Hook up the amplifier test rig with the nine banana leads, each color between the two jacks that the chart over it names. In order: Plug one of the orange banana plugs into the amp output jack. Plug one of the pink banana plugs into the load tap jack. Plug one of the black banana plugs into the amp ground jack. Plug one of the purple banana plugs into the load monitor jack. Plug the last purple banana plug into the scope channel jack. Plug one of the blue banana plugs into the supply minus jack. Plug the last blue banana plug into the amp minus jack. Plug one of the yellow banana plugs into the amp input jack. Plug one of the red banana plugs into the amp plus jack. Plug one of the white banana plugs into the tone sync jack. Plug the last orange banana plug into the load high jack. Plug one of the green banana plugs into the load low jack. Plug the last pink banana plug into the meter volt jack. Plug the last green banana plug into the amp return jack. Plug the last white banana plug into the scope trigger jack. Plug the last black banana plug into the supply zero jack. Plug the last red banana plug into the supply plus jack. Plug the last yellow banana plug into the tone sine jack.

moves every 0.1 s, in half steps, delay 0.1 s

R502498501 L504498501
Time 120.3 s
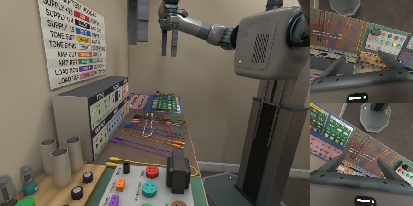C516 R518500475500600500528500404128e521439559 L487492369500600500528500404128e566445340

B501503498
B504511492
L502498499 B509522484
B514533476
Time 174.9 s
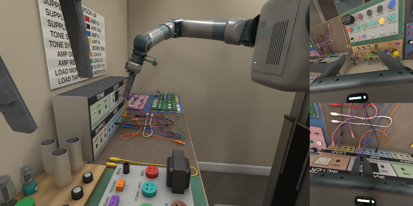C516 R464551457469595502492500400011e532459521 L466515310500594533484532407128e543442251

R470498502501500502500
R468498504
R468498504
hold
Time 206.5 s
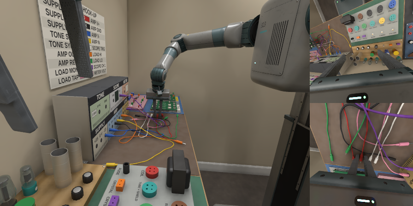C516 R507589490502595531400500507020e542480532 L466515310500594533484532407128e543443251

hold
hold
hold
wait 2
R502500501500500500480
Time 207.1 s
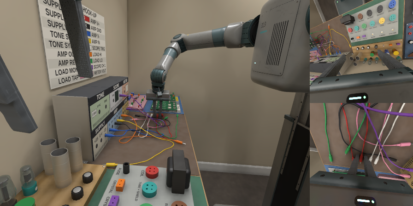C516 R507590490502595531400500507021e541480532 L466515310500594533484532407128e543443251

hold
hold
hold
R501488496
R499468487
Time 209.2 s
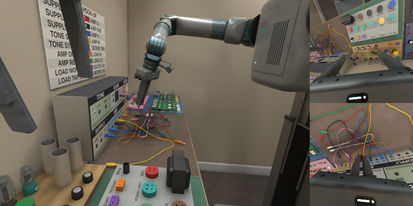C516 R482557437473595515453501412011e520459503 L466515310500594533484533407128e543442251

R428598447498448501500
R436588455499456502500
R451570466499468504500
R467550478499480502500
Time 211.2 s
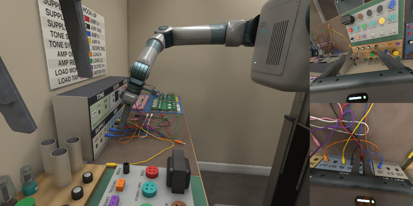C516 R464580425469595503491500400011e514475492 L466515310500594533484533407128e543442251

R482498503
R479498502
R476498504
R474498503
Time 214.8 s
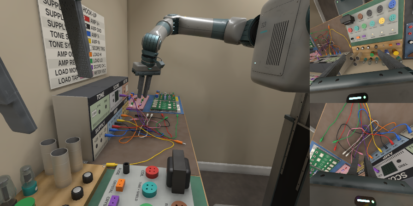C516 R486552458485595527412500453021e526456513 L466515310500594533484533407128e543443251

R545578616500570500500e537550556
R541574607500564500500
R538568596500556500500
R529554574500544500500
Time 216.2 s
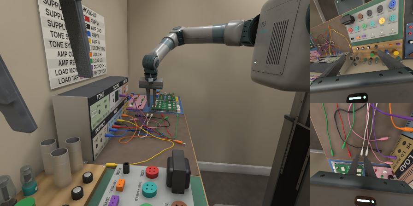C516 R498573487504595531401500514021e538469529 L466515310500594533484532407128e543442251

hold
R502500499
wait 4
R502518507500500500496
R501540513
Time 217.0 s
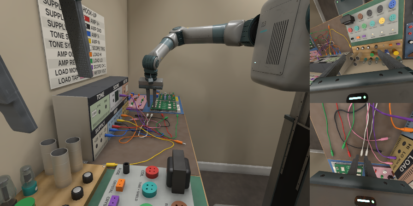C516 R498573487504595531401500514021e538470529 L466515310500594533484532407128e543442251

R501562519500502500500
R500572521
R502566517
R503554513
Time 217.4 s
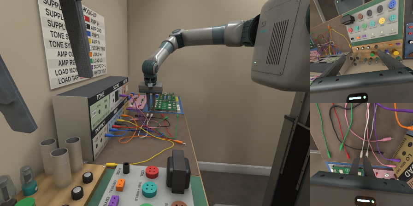C516 R498581489505595531401500515017e538474529 L466515310500594533484532407128e543442251

R504538507
R503526505
R503516503
R501510502
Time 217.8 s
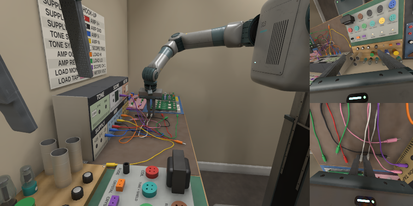C516 R498589490505595531401500515017e538479528 L466515310500594533484532407128e543442251

hold
hold
hold
R501500502500500500483
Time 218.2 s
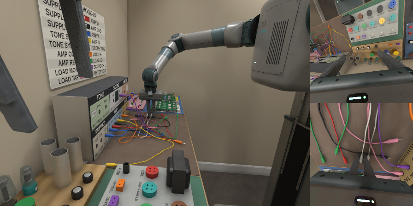C516 R498590491504595531401500515017e538480528 L466515310500594533484532407128e543442251

hold
hold
hold
R501488496e493492494
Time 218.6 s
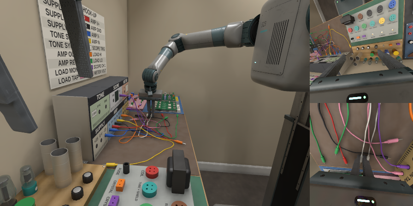C516 R498590491505595531401500515011e538480528 L466515310500594533484533407128e543442251

R499468489e491476493
R496442468500492500500
R491420443500482500500
R485410419500470500500
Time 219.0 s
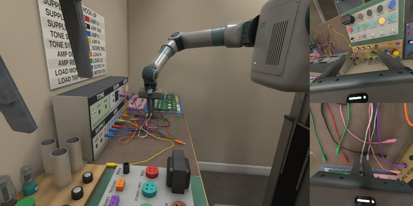C516 R498586489504595531401500514011e537477528 L465515310500594533484532407128e543443251

R483408404500462500500
R481408395500456500500
R480410393500454500500
R480410393500454500500e457444436
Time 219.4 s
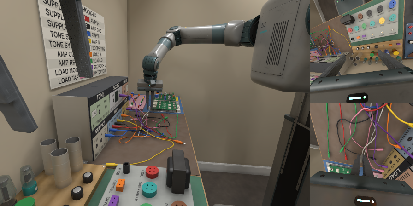C516 R494572475498595531400500495011e531469522 L466515310500594533484532407128e543443251

R480410393500456500500e458442428
R476414390500454500500
R473422387500450500500
R465438380500444500500
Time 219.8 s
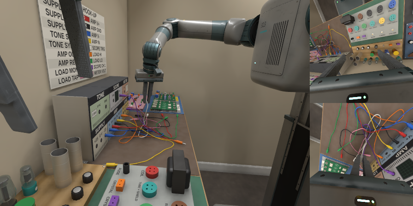C516 R490558457490595530405500470011e524460511 L466515310500594533484532407128e543443251

R455458376500438500500
R449480370498432499500
R443492368498430499500e461500406
R441500368498428501500e465504407
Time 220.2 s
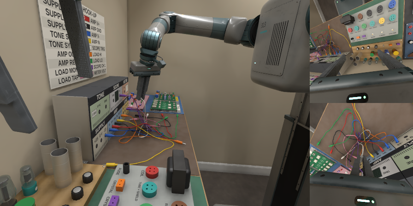C516 R483550438482595525420500440011e518455497 L466515310500594533484532407128e543443251

R441502368499428502500
R443504368499428502500
R443504368499428502500
R447502375498432501500
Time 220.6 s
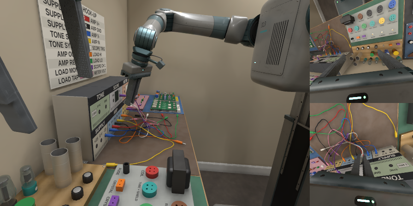C516 R473550416474595516450501414011e512456482 L466515310500594533484532407128e543442251

R454502390498440501500
R464500413498454501500
R475500441498468501500
R485498465499480502500
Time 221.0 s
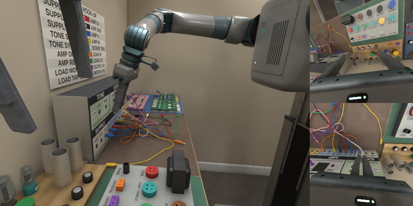C516 R464551397470595506482500402011e509459471 L465515310500594533484532407128e543442251

R492498483
R498498493
hold
hold
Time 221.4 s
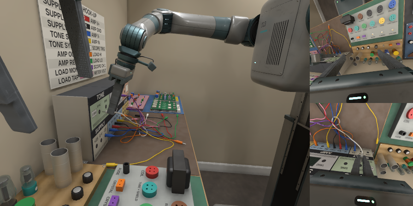C516 R462551393469595503491500400011e508460468 L466515310500594533484532407128e543442251

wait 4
R503496503
hold
hold
R501498504
R497498503
R489498503
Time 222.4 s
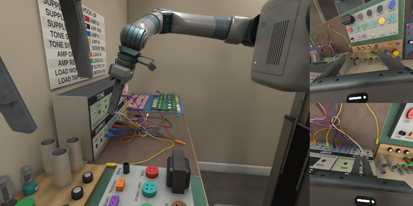C516 R462551393469595503491500400011e509460468 L466515310500594533484533407128e543442251

R482498503
R479498502
R476498504498500499500
R474498505
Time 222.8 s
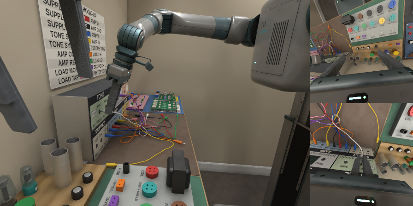C516 R459551393469595503491500400011e508460467 L466515310500594533484533407128e543442251

R469496506
R467496506
R469496506
R471498507
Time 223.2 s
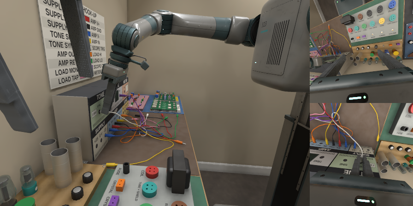C516 R456551393471596502491500400011e508462467 L466515310500594533484532407128e543442251

R480498505
R491498504500500506500
R503498503
R505498504
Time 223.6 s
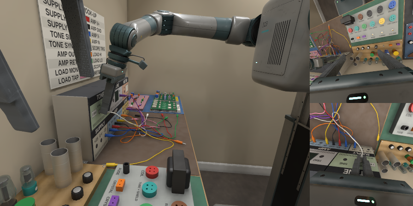C516 R456551393472596502491500400011e508462466 L466515310500594533484533407128e542442252

hold
R505496504
hold
hold
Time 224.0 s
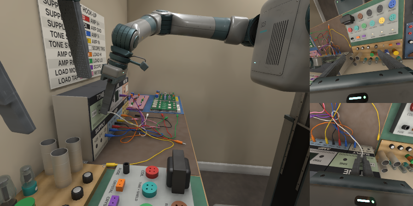C516 R456551393470595503491500400011e508461467 L465515310500594533484533407128e543442252

hold
R505496504500500500510
hold
hold
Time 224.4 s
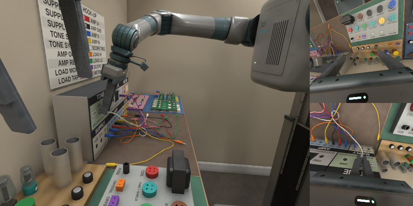C516 R456551393469595502492500400021e508461467 L465515310500594533484533407128e543442251

R502498501
R506486500500502500500
R515466500500504500500
R528452504500518500500
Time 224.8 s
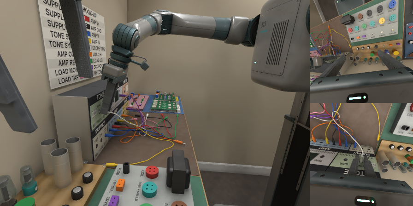C516 R456551393470595503491500400021e508461467 L466515310500594533484533407128e543442251

R543454510500540500500
R554470515500560500500e502472478
R560486516500576500500e500482469
R559500520500582500500e499490466
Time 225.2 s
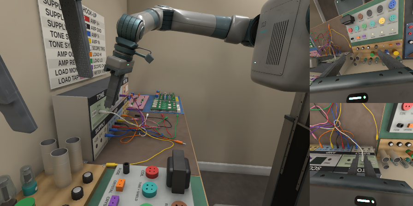C516 R461544394470595507474500403021e509456466 L466515310500594533484533407128e543442251

R557508520500586500500
R556516522500586500500
R556520524500586500500
R557522526500586500500
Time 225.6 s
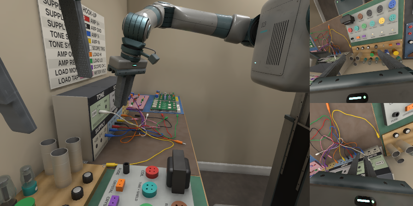C516 R470545397477595520434499425021e509454462 L465515310500594533484533407128e543442251

R557524526500584500500
R559526527500584500500
R560528525501586498500
R562528525501586498500
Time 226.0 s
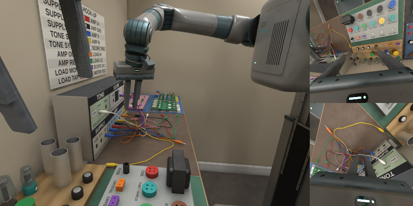C516 R479549400488595528407499464021e508458460 L466515310500594533484533407128e543442251

R560526525500586500500e498522508
R560526525500586500500
R560526523500586500500
R561526521500586500500
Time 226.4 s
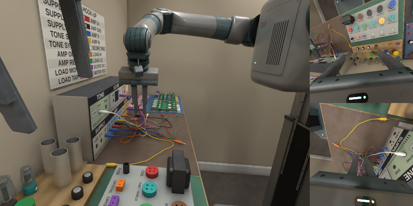C516 R489554404503595530401499512021e508461461 L465515310500594533484533407128e543442251

R561526521500584500500
R559526520500584500500
R559528518498584499500
R559528518498586499500
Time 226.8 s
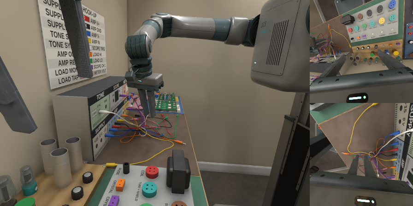C516 R498558407516595526417499556021e508465467 L466515310500594533484533407128e543442251

R557526518498586499500e509522558
R557526518501586498500e511520559
R555526517501586498500e513518559
R553528517501586498500
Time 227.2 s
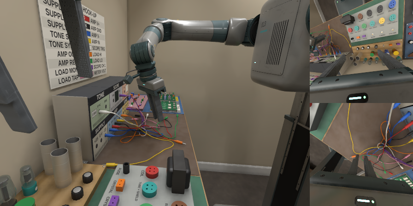C516 R507563409526595514453500588021e510468477 L466515310500594533484533407128e543442251

R553526517500586500500
R553526517500586500500
R554526515498586499500
R550526514498580499500
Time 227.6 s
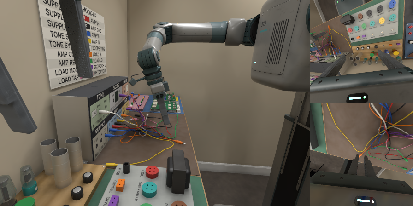C516 R516568412530595501499500600021e513471488 L466515310500594533484533407128e543442251

R544522512498572499500
R534518511500558500500e519508545
R525512509501542498500
R515506506500526500500
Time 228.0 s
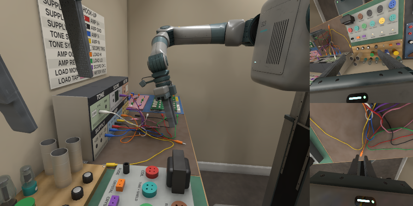C516 R523572414528595488540500592021e517474499 L466515310500594533484533407128e543442251

hold
R505500504500506500500
hold
hold
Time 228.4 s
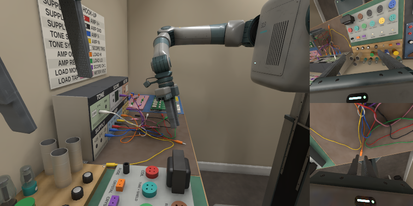C516 R525573414526595484550500587021e518474501 L465515310500594533484533407128e543443251

hold
R504510499500492500505
R509522496500486500500
R514538494500476500500
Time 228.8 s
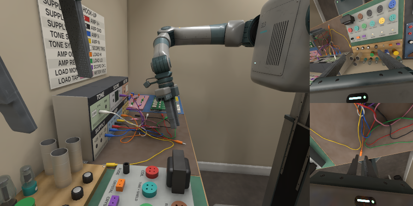C516 R525574414527595485549500587026e518474501 L466515310500594533484533407128e543443251

R517548492500470500500
R519554493500470500500
R516556494499474502500
R514552495499482502500
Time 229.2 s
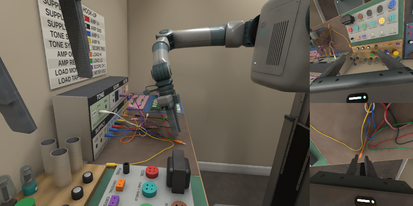C516 R527581413529595489535500594026e516479496 L465515310500594533484533407128e543443251

R509544498
R509532498
R506522500
R506514500
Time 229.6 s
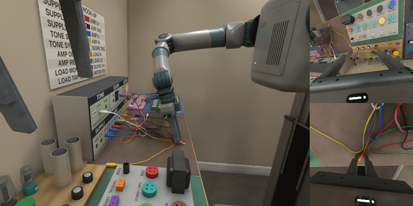C516 R529588412529595491529500596026e515485493 L466515310500594533484533407128e543443251

R504508501
hold
hold
R501500502500500500474
hold
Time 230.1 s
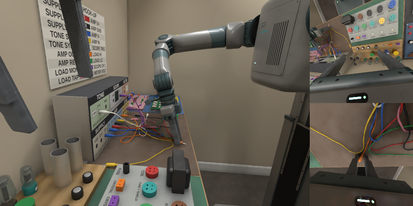C516 R529590412529595491529500596026e515486493 L466515310500594533484533407128e543443251

hold
hold
R501496502
R495478505500496500500
R487456511500490500500e497464503
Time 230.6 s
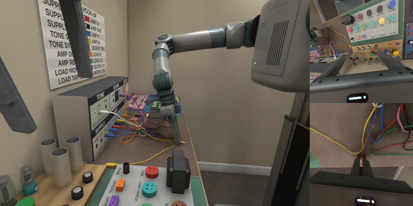C516 R529590412529595491529500596010e515486493 L466515310500594533484533407128e543443251

R475440522500468500500
R467438537500446500500
R463444546500426500500
R461450550500418500500
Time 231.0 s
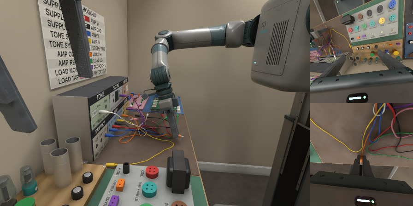C516 R525582415530595495516500599010e515480493 L466515310500594533484533407128e543442251

R461456551500414500500
R461458551500414500500
R459458551502414501500
R459458551502414501500e495458486
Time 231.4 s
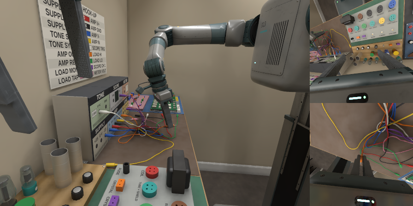C516 R519575423529595509470501595010e514473492 L465515310500594533484533407128e543442251

R458458548502414501500e497456489
R458460548502414501500e500456494
R456460548502414501500
R456460548500414500500
